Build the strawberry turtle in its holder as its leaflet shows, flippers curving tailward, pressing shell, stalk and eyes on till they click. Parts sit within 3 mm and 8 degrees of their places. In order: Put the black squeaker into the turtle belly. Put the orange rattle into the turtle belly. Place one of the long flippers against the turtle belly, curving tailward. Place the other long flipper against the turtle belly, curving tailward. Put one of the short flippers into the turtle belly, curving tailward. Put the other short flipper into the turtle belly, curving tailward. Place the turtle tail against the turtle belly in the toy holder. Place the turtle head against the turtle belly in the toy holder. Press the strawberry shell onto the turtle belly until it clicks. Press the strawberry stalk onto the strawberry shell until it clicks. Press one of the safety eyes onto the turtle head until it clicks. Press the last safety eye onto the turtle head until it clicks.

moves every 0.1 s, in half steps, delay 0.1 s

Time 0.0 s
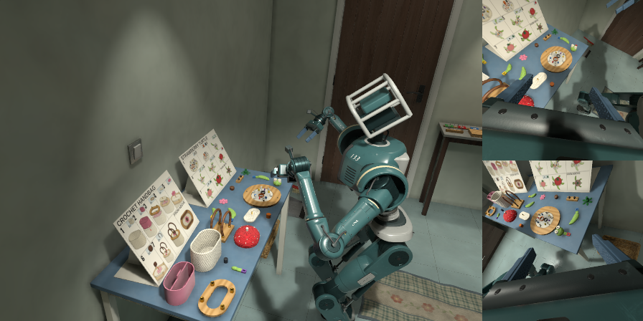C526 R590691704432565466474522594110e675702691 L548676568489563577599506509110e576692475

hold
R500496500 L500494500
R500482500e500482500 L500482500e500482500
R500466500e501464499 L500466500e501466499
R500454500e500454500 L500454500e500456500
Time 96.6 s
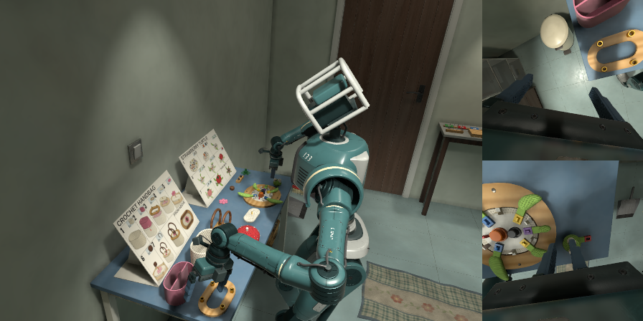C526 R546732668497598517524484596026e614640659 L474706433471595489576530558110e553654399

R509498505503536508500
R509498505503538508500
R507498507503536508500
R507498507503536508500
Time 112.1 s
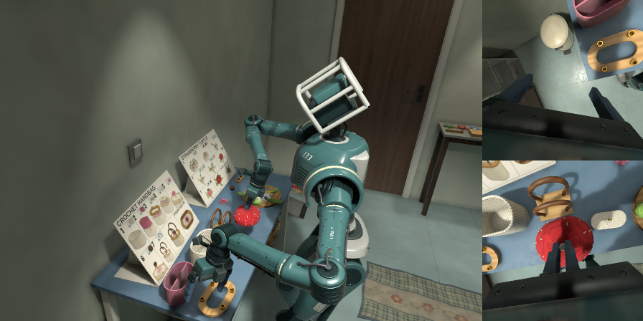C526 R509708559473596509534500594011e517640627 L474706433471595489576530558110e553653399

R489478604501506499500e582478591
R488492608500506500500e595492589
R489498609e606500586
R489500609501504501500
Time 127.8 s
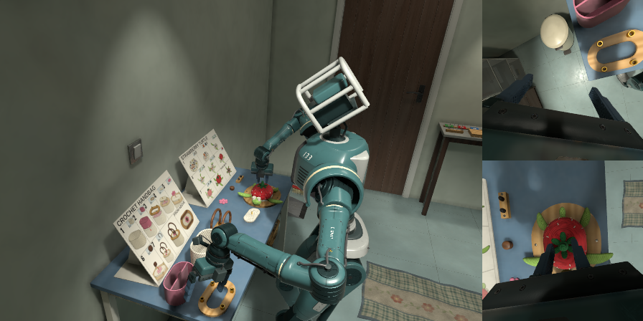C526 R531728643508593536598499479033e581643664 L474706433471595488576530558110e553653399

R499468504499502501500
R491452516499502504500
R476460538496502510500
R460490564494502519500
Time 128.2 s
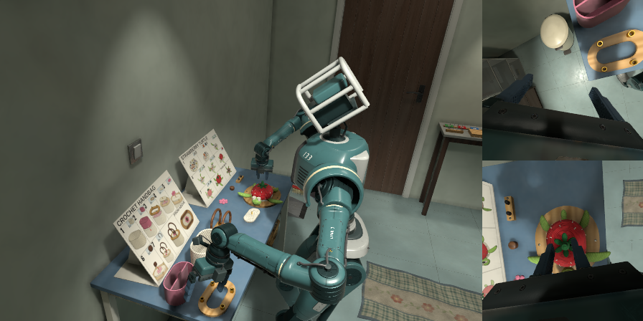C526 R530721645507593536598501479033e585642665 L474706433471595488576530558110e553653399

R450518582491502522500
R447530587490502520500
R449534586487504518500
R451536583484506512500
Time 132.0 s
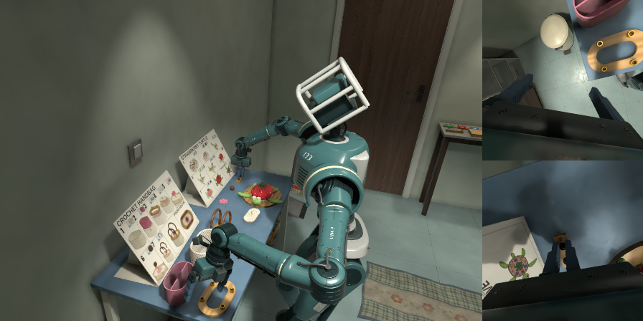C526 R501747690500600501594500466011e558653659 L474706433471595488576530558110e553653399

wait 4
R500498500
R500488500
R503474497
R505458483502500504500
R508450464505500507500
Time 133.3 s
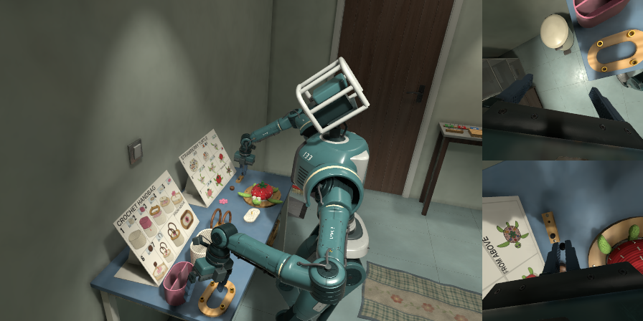C526 R504736678493599507594509466011e573645664 L474706433471595488576530558110e553653399

R522484398506500508500
R524486397503500506500
R525486396499500499500
R526488397494500495500
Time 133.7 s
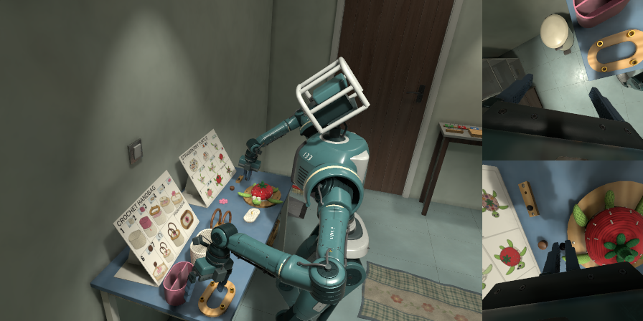C526 R510731654486598513593517467011e582643665 L474706433471595488576530558110e553653399

R528488395490500491500
R528488398487500488500
R524490408488500486500e467500500
R520496418488500486500
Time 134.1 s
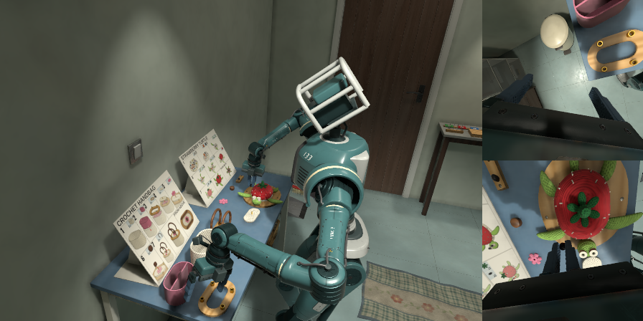C526 R516729632494600506594508466011e580643664 L474706433471595488576530558110e553653399

R516506438490500491500
R512516457493500493500
R507520477
R503518494
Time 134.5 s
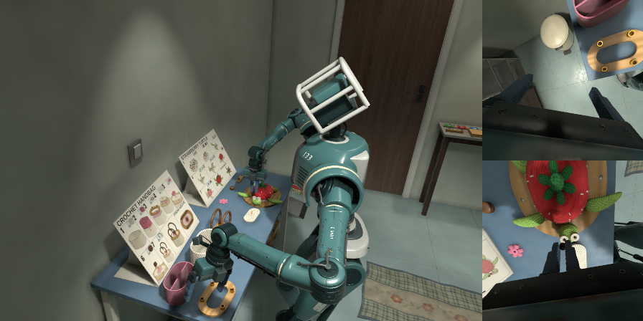C526 R519730620500600501594500466011e573644664 L474706433471595488576530558110e553653399

R500512500
hold
R500500500
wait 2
R501504501
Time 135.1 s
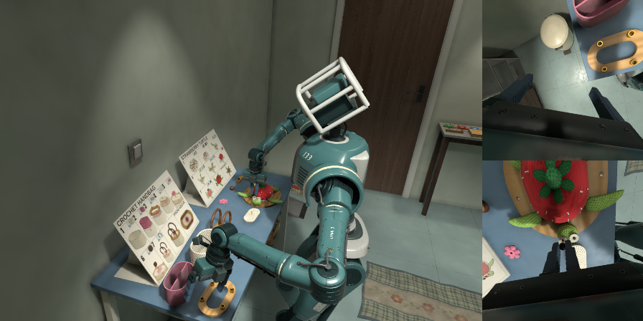C526 R519732620500600500594500466011e572645664 L474706433471595488576530558110e553653399

R501508501
R501508501
R500508500
R500508500
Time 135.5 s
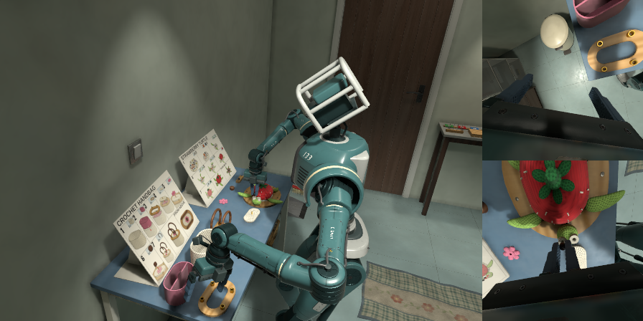C526 R520733620500600500594500466011e572645663 L474706433471595488576530558110e553653399

R500508500
R500508500
R500508500
R500508500
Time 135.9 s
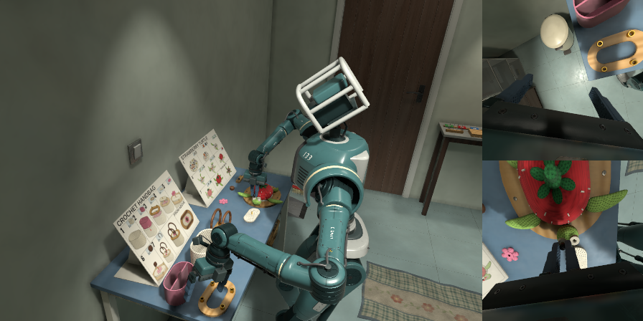C526 R520735620500600500594500466011e571646663 L474706433471595488576530558110e553653399

R500510500
R500510500
R501512501
R503516500
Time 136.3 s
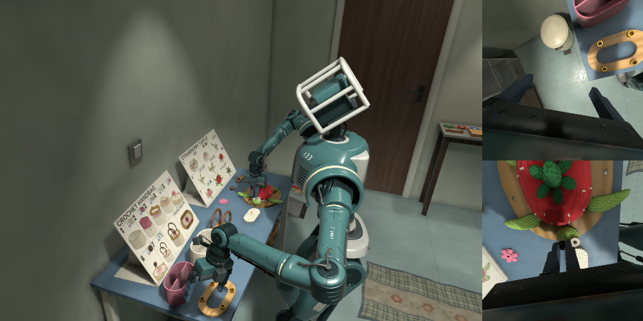C526 R519736620500600501594500466011e570646663 L474706433471595489576530558110e553653399

R503520500
R503522500
R501500501
hold
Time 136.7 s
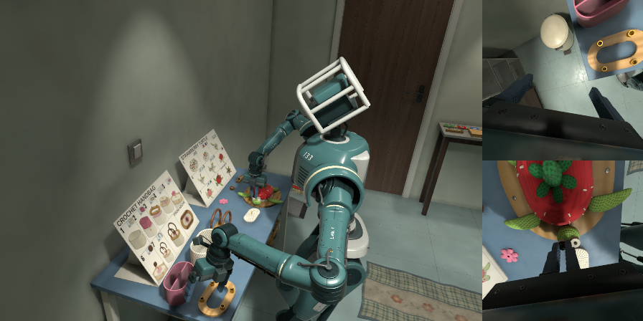C526 R519737620499600501594501466011e570646663 L474706433471595489576530558110e553653399

hold
hold
R501502499
hold
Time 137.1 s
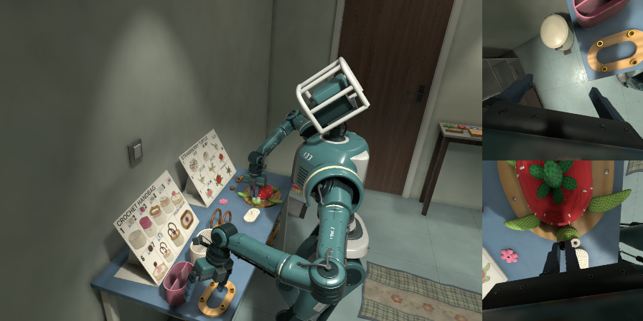C526 R519737620500600500594500466011e570646663 L474706433471595489576530558110e553653399

R503502497500500500522
hold
hold
hold
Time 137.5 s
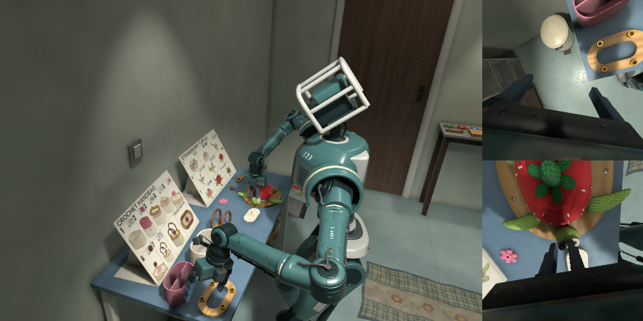C526 R520737620500600500594500466025e570646663 L474706433471595488576530558110e553653399

R501500501
hold
hold
hold
R500494500
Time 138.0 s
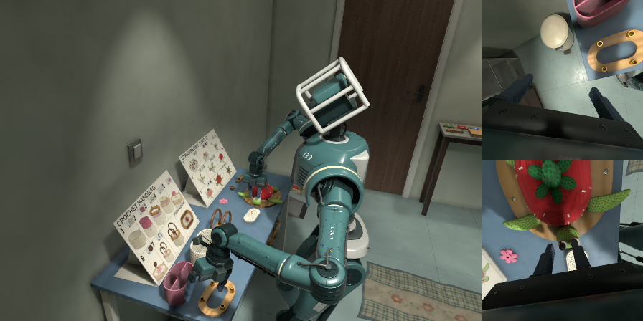C526 R520737620500600500594500466033e571646663 L474706433471595488576530558110e553653399

R500484500
R497468503500498500500
R495450512501494501500
R490450529504488504500
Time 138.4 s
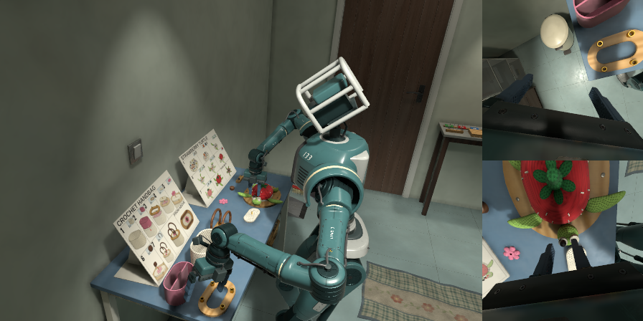C526 R519732621500600501594500467033e572645664 L474706433471595488576530558110e553653399

R484470550507478507500
R477492563510470509500
R475506569513468509500
R478510572515468508500
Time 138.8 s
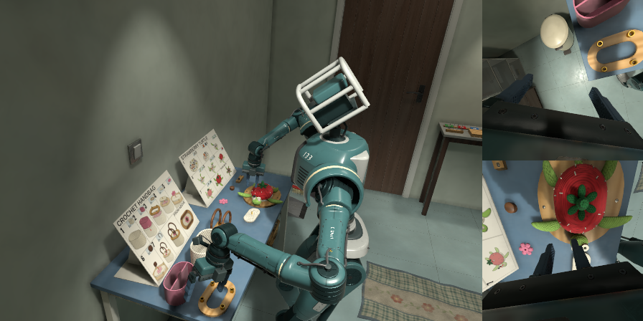C526 R515726631493600506598508484033e579643664 L474706433471595488576530558110e553653399

R476512570513466506500
R476512570512466505500
R476512573510466504500
R478512575508466500500
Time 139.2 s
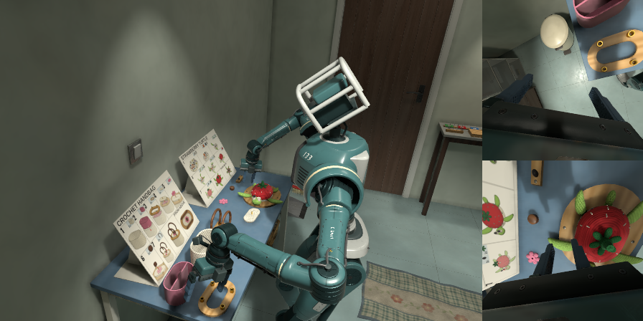C526 R510729647487598512599512510033e581643665 L474706433471595489576530558110e553653399

R479514573504466496500
R478514569500466492500
R479514568498466487500
R482512565497468486500
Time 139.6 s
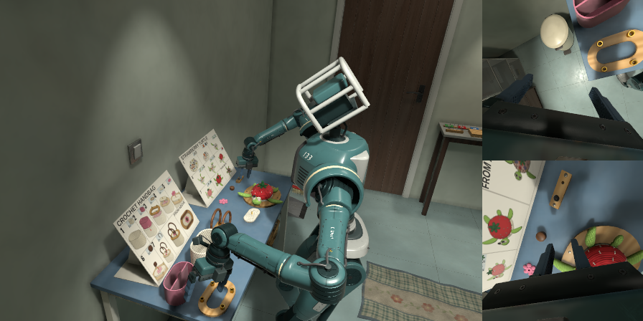C526 R505732662488599510594508534033e580643664 L474706433471595488576530558110e553653399

R483512563494468486500e460502496
R484512559494470489500
R484510553495472490500
R489512544495476490500
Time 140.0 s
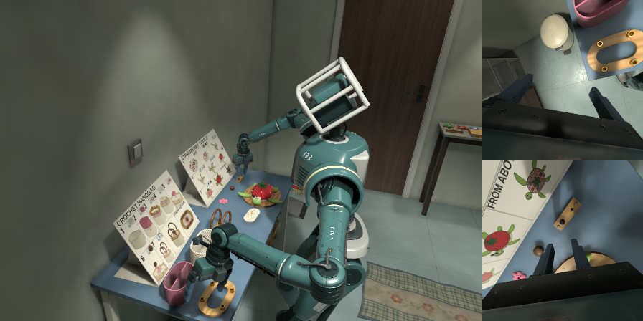C526 R501735675495600504584502554033e571644663 L474706433471595488576530558110e553653399

R492512536495482493500
R493514526497488494500
R496516513500494497500
R499514504500498500500
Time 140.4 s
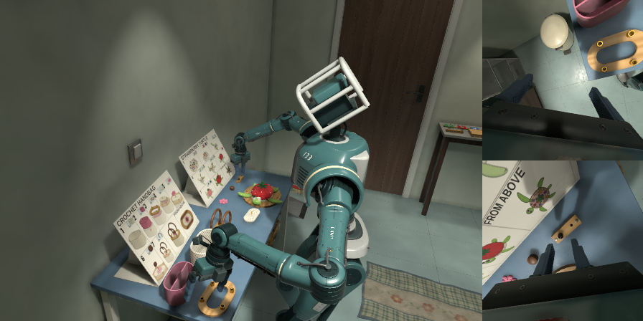C526 R500738682500600500577500564033e564647662 L474706433471595488576530558110e553653399

hold
hold
hold
R499504501
R496512502
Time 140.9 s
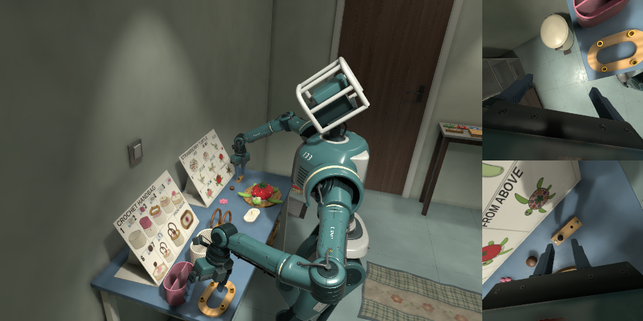C526 R500739682500600500577500564033e563648661 L474706433471595488576530558110e553653399

R493522502
R493526502
R494528500500498500500
R499524501
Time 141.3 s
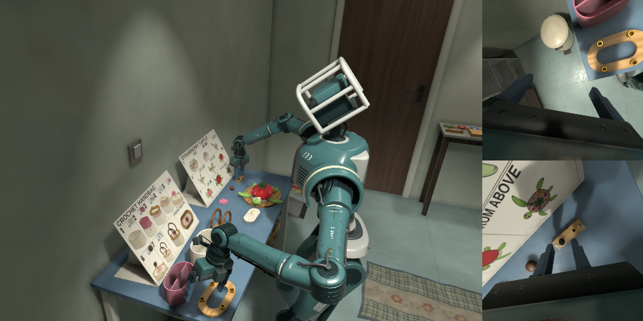C526 R498743682500600500577500564033e560650660 L474706433471595488576530558110e553653399

R500518500
R500510500
hold
hold
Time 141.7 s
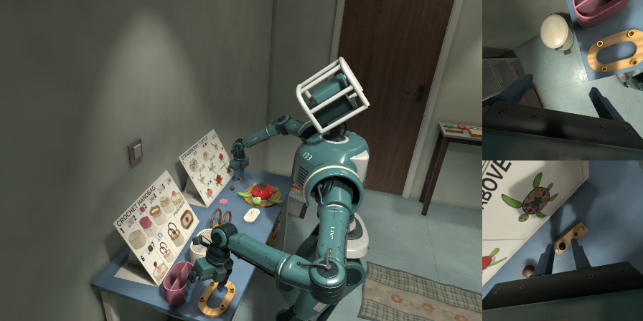C526 R498747682500600500576500565033e558652659 L474706433471595488576530558110e553653399

hold
R500500500500500500467
hold
hold
hold
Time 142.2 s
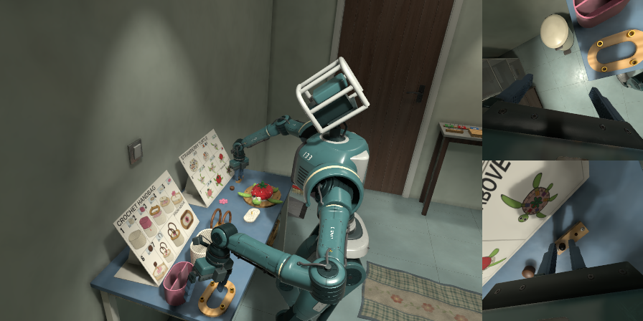C526 R498747682500600500576500565019e558652659 L474706433471595488576530558110e553653399

hold
hold
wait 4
R500494500
R500482500
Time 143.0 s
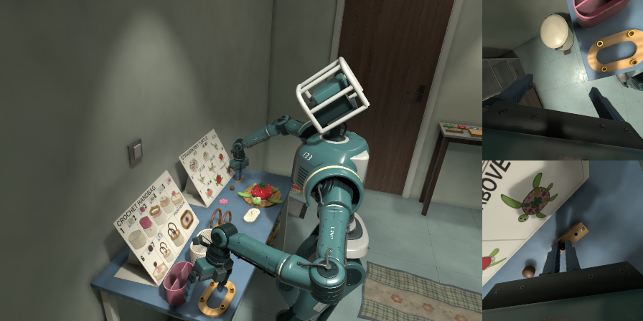C526 R498747682500600500576500565012e558652659 L474706433471595488576530558110e553653399

R502468491501500501500
R509454478504500504500
R518452457507500507500
R527462432509500511500
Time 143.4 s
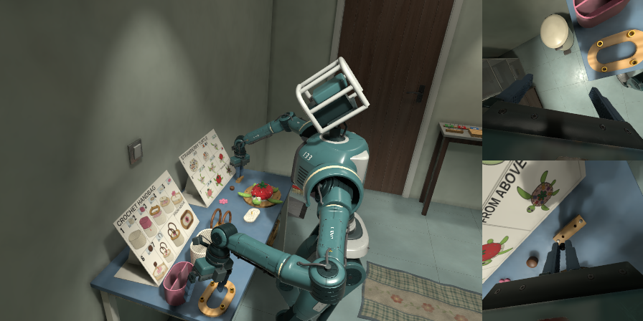C526 R499739679498600503576500565012e563648661 L474706433471595488576530558110e553653399

R531474412509500514500
R534480406509500514500
R535482405508500510500
R535484405505500507500
